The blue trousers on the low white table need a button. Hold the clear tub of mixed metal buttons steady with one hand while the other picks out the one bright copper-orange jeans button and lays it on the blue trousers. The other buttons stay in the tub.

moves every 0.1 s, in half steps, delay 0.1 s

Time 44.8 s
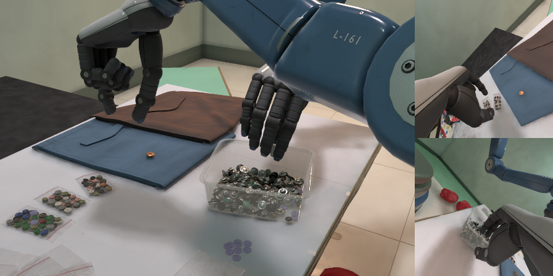C526 R534597433473589464479458412043t521534677i530599678m505599678r482600673l461603655e610466510 L463573418491598483589500455020t523465677i530400678m508448622r486453613l472453601e546530316

R503432505 L493470454t500511500i500490500m499463516r499462520l493453519e488490461
R506426508 L491468449t500511500i500490500m500483502r501478505l498473501
R509424518e509436518 L493468448t500511500i500490500m500488501r500481503l500484499
R513426527e511436517 L494472452t500508500i500492500m500491501r499484501
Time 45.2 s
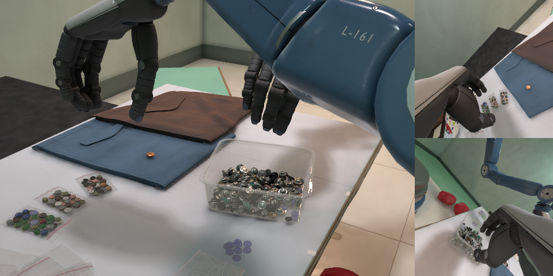C526 R535583434473589464479458412052t521530677i530603678m506603678r482604673l461607655e613455515 L461567409490598483589501455070t521479677i530388678m506389677r483395672l462389656e545528307

R517434540 L495476458l500496500
R524446549 L496478464l499497500
R524462550 L494478470l499497500
R521472548 L496482473l500497500
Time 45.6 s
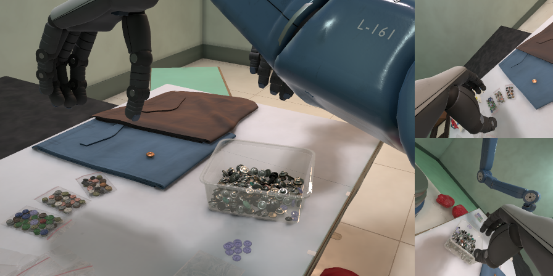C526 R538569442472589464479458412052t521530677i530603678m506603678r482604673l461607655e618442520 L460562400491598483589501455086t521487677i530380678m506380678r482380673l461379655e544527299

R519482540 L498486477l500498500
R514488533 L498488483
R509494518 L500494491
hold
